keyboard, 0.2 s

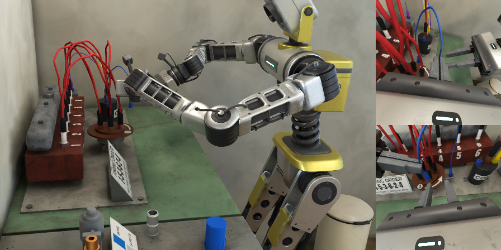R -137 438 1410, -82 53 -23, -30 -4 95, 30. L -168 406 1360, -19 41 89, 98 0 21, 2. Base. Camera 608, 2 35 94, 100 -4 0

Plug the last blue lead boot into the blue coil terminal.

R> r7 s21 e7 L> x2
